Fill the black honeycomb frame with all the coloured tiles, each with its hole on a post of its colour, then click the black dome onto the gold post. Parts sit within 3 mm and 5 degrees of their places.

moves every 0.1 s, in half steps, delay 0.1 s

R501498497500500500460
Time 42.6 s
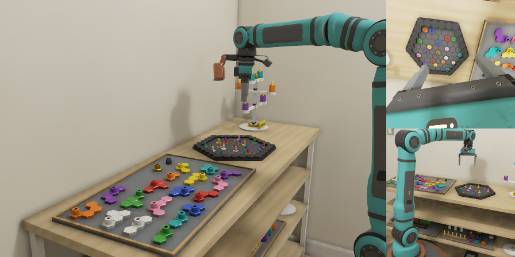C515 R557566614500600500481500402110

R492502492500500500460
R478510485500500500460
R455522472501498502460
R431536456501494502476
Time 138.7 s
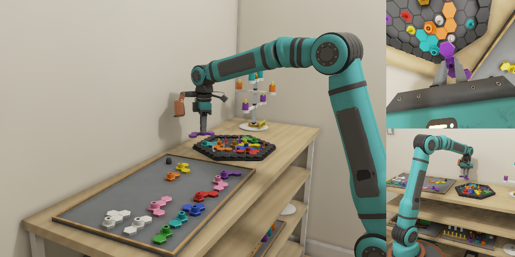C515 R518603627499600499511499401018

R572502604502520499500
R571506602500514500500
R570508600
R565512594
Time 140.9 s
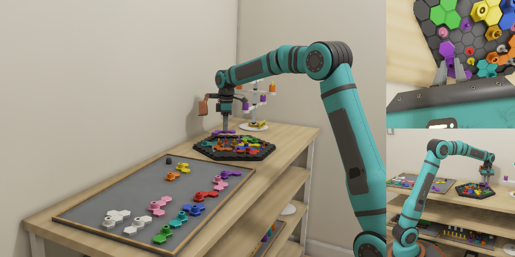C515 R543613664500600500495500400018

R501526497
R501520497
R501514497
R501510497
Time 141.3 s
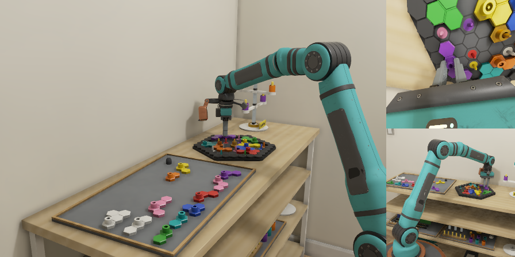C515 R543619664500600500495500400018

R501506497
hold
hold
hold
R501498497500500500510
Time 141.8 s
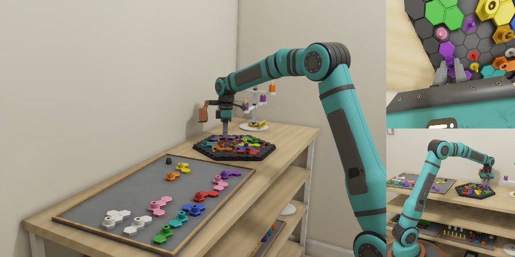C515 R543620664500600500495500400018

R501498497500500500508
hold
hold
R502486499
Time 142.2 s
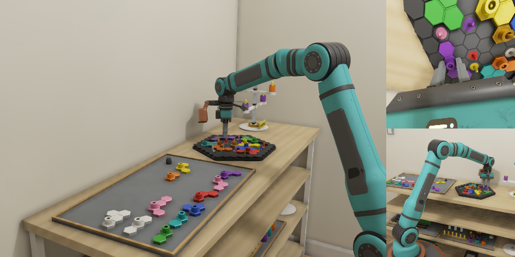C515 R543620664500600500495500400026

R502470499
R499456492
R496452480
R485454456500500500510
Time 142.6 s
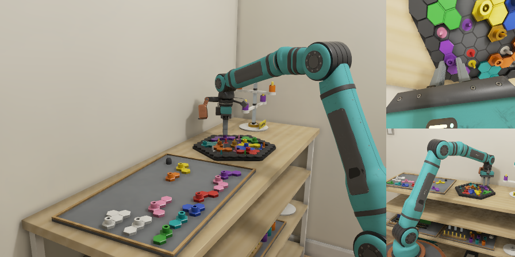C515 R542615663500600500495500400026

R474460424
R462468399
R459478385
R460486382
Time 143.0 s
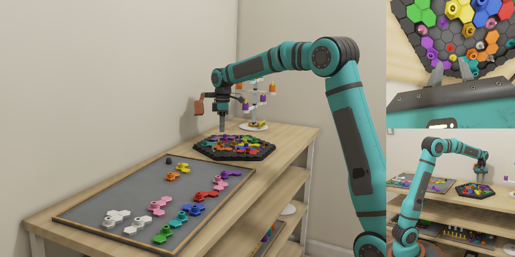C515 R537609649500600500495500400036

R460492382
R460496382
R458498383
R457498381
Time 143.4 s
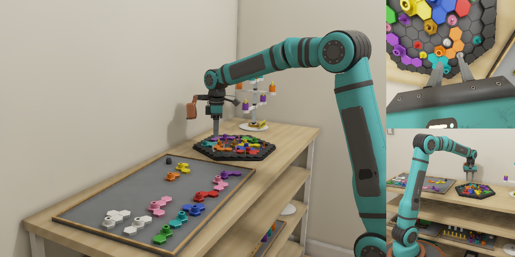C515 R529608627500600500495500400036

R457498381
R459498380
R460498382
R458498383
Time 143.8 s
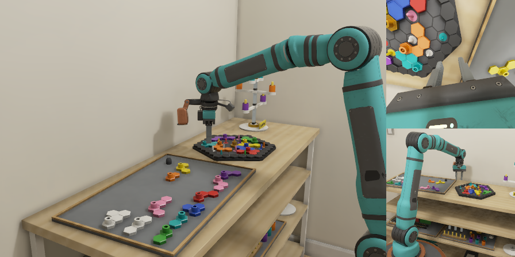C515 R520608604500600500495500400036

R457498381
R457498381
R459496380
R458498383
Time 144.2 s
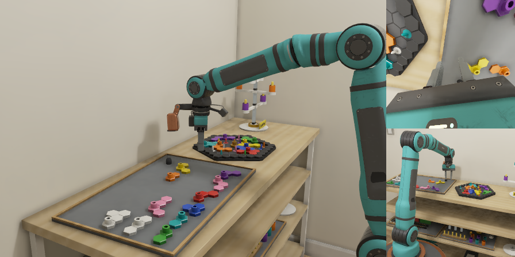C515 R512608582500600500495500400036

R458496383
R457496381
R459496380
R457496381
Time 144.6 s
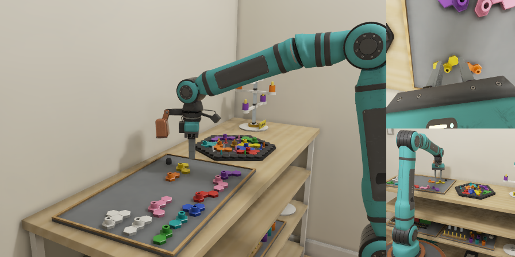C515 R504608560500600500495500400036

R458496383
R458494383
R458494383
R457494381
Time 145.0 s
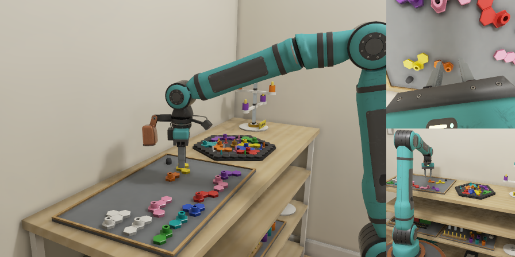C515 R495608538500600500495500400036

R457494381
R458496383
R458498383
R459502385
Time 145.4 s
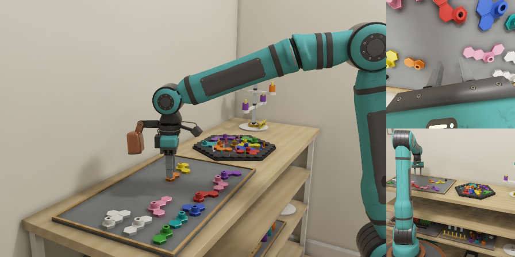C515 R487607515500600500495500400036

R458504388
R464506402
R472512425
R484512453
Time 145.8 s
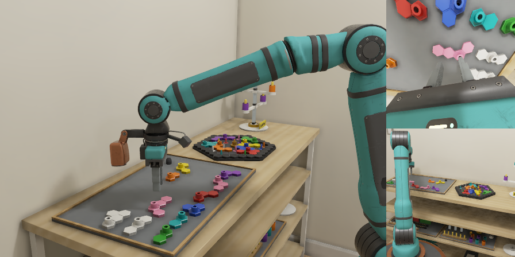C515 R479609495500600500495500400036

R491508475
R498504490
hold
hold
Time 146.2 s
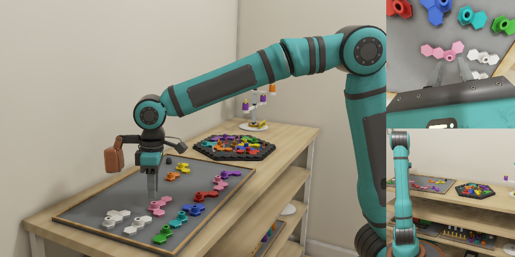C515 R477611490500600500495500400036

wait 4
R502498504
hold
hold
R503498501
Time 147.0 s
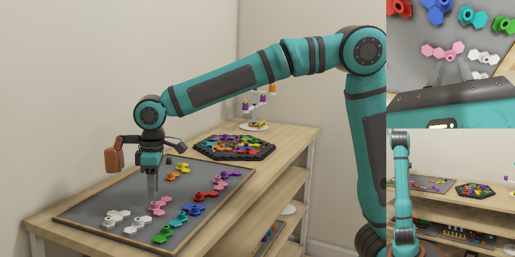C515 R477611490500600500495500400036

hold
R503498501
R503508501
R503518501
R503530501
R503534501
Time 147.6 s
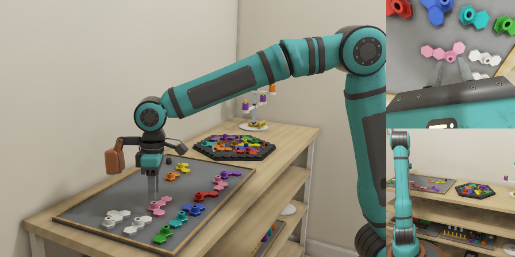C515 R478613491500600500495500400036

R504532500
R503524501
R503514501
R503508501
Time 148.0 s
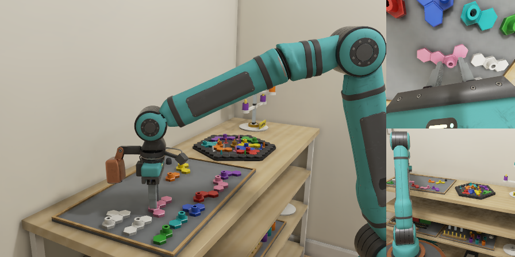C515 R478619491500600500495500400036

hold
hold
R500498500500500500464
hold
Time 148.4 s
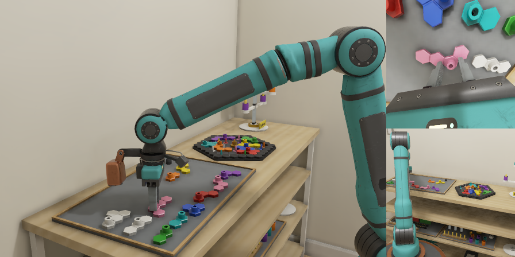C515 R478620491500600500495500400036

hold
hold
R503496501
R503490501
R503482501
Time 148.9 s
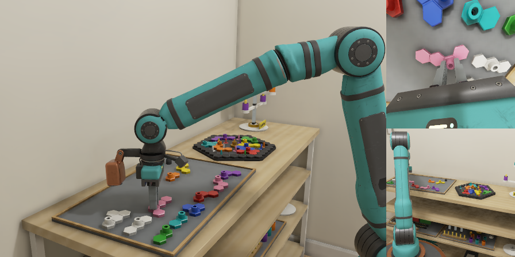C515 R478620491500600500495500400018

R503466501
R502452499
R500446500
R502450499
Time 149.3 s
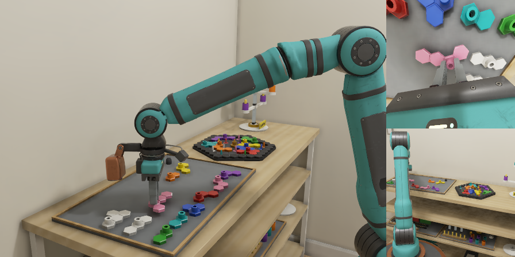C515 R478615491500600500495500400018

R501468502
hold
hold
hold
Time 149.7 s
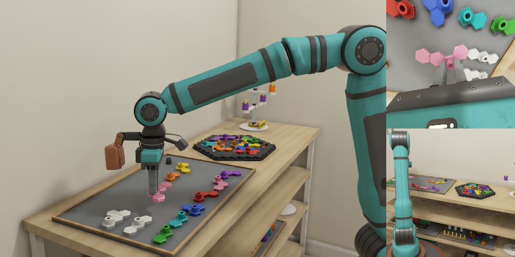C515 R478609491500600500495500400018

hold
R511490515
R519482533
R535478561501506502500
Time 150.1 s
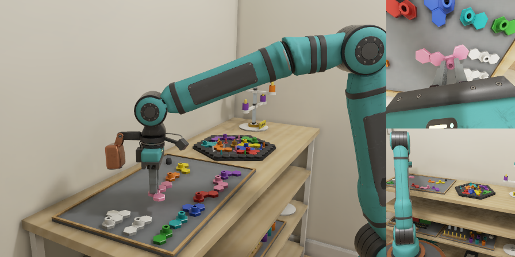C515 R479608492500600500495500400018

R547478582501514502500
R551482591502526499500
R548488584502534499500
R539492570502540499500
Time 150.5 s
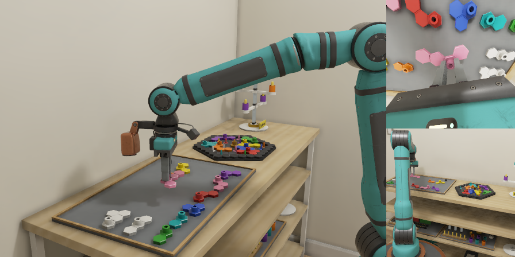C515 R487605507500600500484500401018

R534494559502542499500
R529494551500542500500
R527494547500542500500
R525496543500542500500
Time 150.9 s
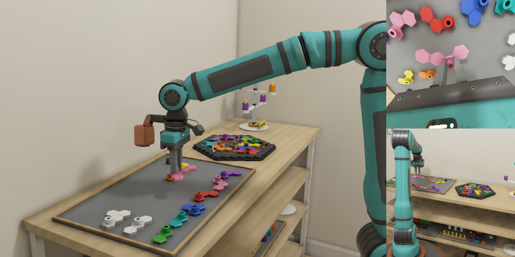C515 R493604518500600500457500410018

R526496545502542499500
R525496543502542499500
R526496545502542499500
R525496543500542500500
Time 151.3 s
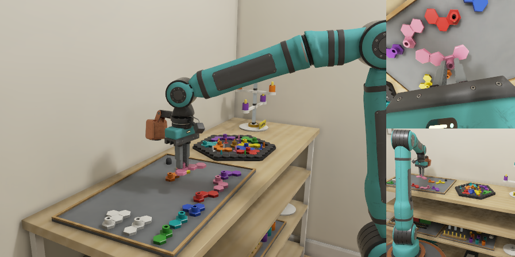C515 R498604527500600500434500425018

R526496545500542500500
R525496543500542500500
R526496545502542499500
R525496543502542499500
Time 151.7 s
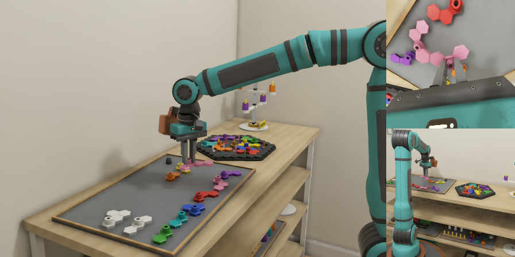C515 R502603535500600500415500447018

R526496545502542499500
R527496543500542500500
R527496543500542500500
R527496543500540500500
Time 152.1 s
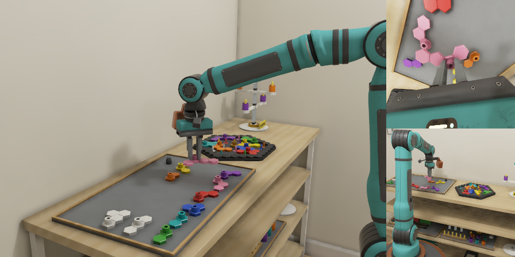C515 R507603544500600500404500473018

R526498545502540499500
R525498543502542499500
R525498543500542500500
R525496543500542500500
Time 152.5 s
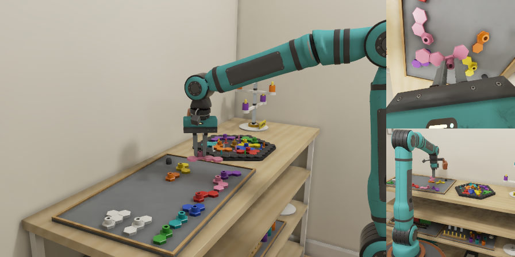C515 R512603553500600500400500500018

R526496545500542500500
R525496543502542499500
R525498543502542499500
R525498543502542499500
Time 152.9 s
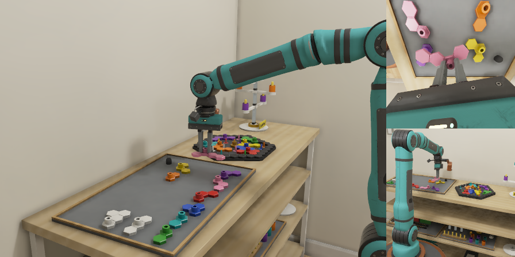C515 R517603561500600500404500528018

R525498543500542500500
R525498543500540500500
R525498543500540500500
R525498543502542499500
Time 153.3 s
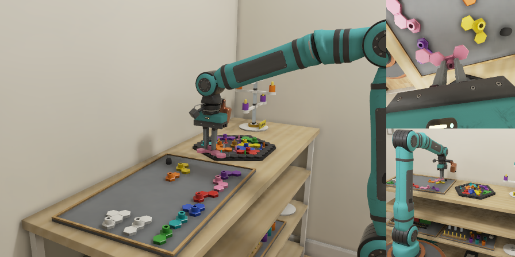C515 R521603570500600500415500553018

R527496543502542499500
R527498543500542500500
R527498543500542500500
R525498543500542500500
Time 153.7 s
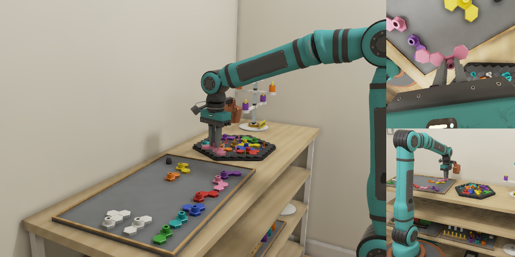C515 R526603578500600500434500575018

R525498543502542499500
R525498543502542499500
R525498543500542500500
R525498543500542500500
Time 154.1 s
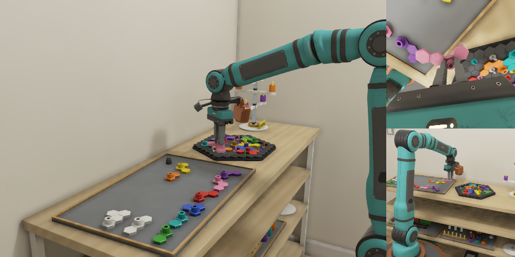C515 R531603587500600500457500590018

R526498545500542500500
R530498548502542499500
R532500554502542499500
R540502568500540500500
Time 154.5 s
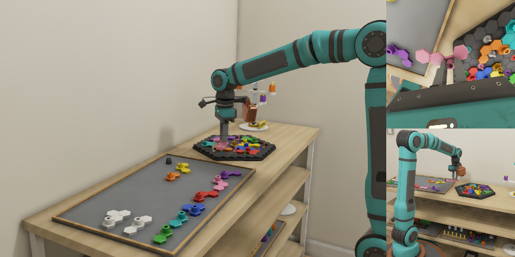C515 R536604596500600500484500599018

R547504582500536500500
R554508594500526500500
R554512594502514499500
R545516579
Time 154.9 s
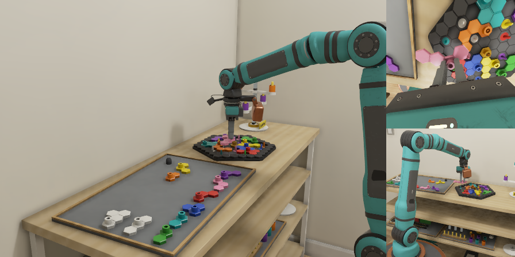C515 R545605613500600499506501600018

R532518554
R517514530
R508508514
hold
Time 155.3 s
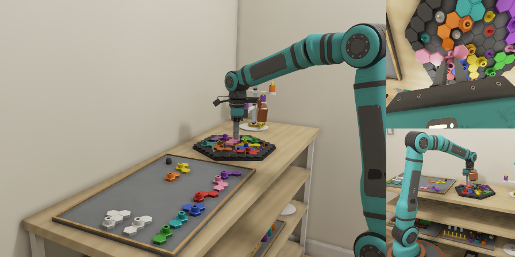C515 R550609623500600500507500600018

hold
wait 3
R502496495
hold
hold
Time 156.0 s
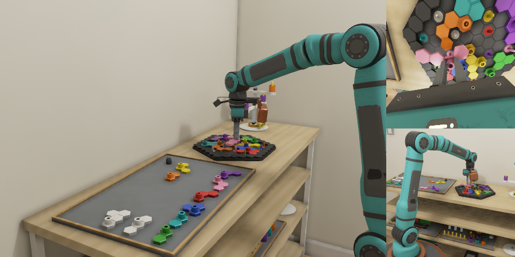C515 R550609623500600500506500600018

R501498497
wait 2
R499506498
R497518499
R497528499
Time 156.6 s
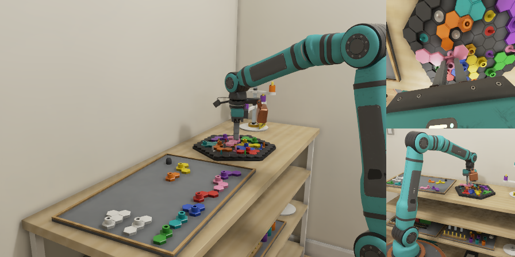C515 R550610623500600500506500600018

R500532500
R502530499
R503526497
R501520497
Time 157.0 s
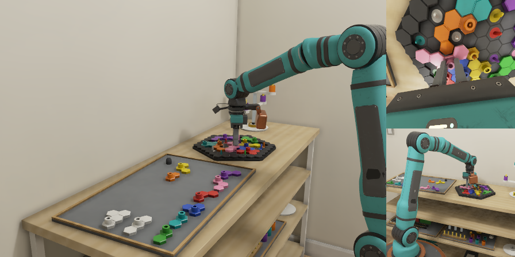C515 R550617623500600500506500600018

R501516497
R502512499
R502506499
hold
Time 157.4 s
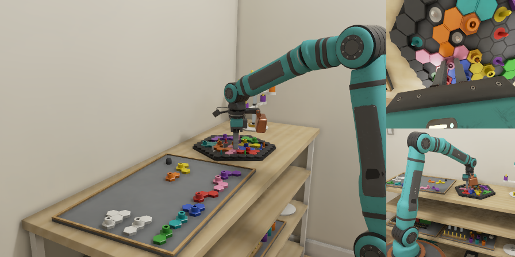C515 R550620623500600500506500600018

R501500497
hold
hold
R501500497500500500510
R501500497500500500508
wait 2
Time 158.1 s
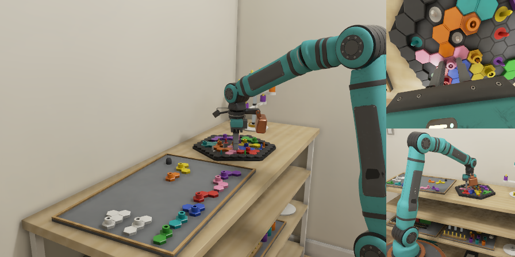C515 R550621623500600500506500600026

R502488499
R502470499
R499456494
R493452483
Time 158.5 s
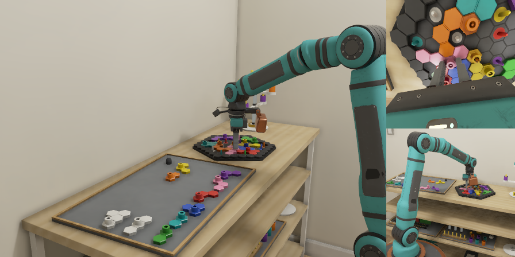C515 R550619623500600500506500600026

R479456461500500500510
R461460436500498500500
R446468412500492500500
R437476401500484500500
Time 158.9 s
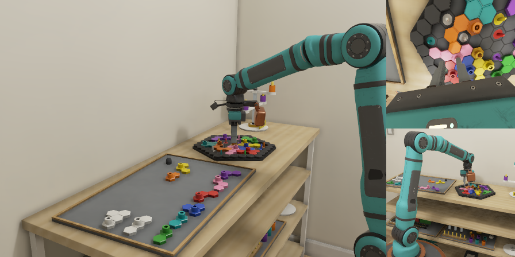C515 R546611617501600500506500600026

R436486399498476501500
R440492402498466501500
R444496407498462501500
R446498410498458501500
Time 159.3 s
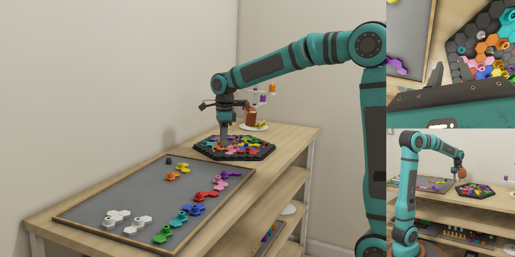C515 R534608598501600500492500600036

R448500416499458503500
R449500418501458502500
R451498419500460500500
R451498419500458500500
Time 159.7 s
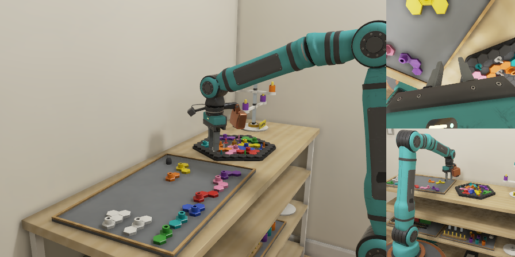C515 R524608582500600500465500594036

R451498419498458501500
R451500419498458501500
R450500419498460501500
R450498419498460501500
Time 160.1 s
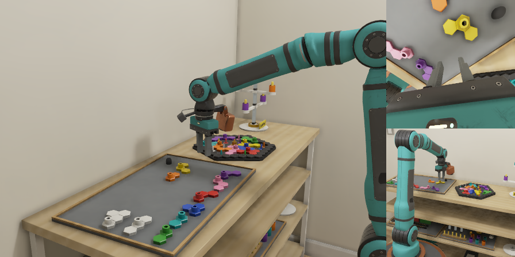C515 R514608567501600500440500580036

R451498417501460502500
R451498417501458502500
R450498419498458501500
R450498421498460501500
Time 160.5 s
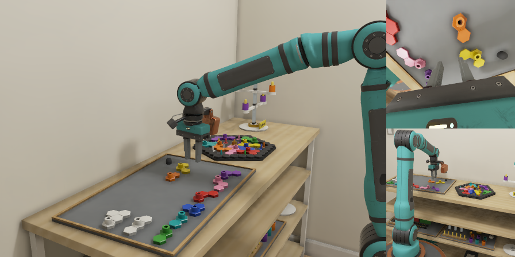C515 R504608551500600501421500561036

R450498419498460501500
R451496419500460500500
R451496419500458500500
R450496419498458501500
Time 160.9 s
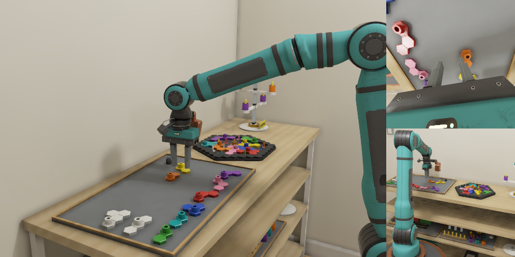C515 R494608536501600500407500538036

R450496419498460501500
R450496421499460503500
R450496419499460503500
R451496419498458501500
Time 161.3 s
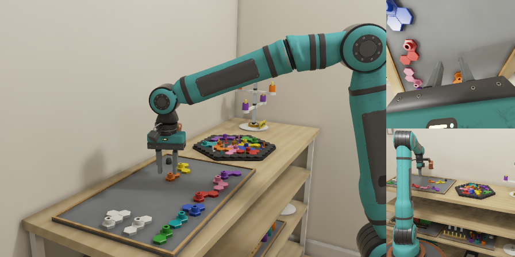C515 R484608521501600501401500511036

R450496419500460500500
R450494419500460500500
R447496414498460501500
R442494407498462501500
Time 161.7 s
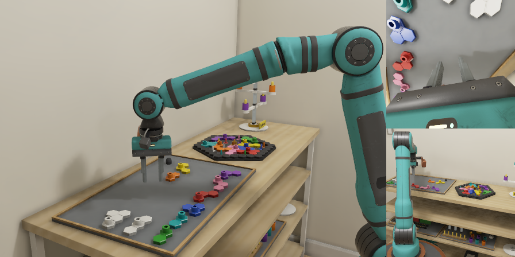C515 R474608505500600501401501484036

R437496401498470501500
R436498397498478501500
R438502398498486501500
R440504402
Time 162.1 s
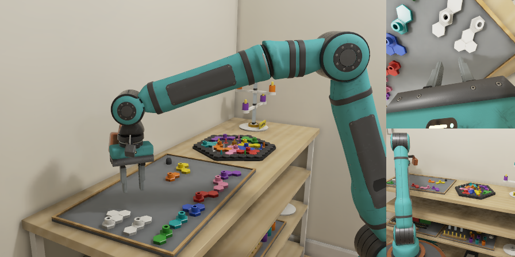C515 R462607487500600500407501463036

R448508416
R462512438
R477510462
R488506481
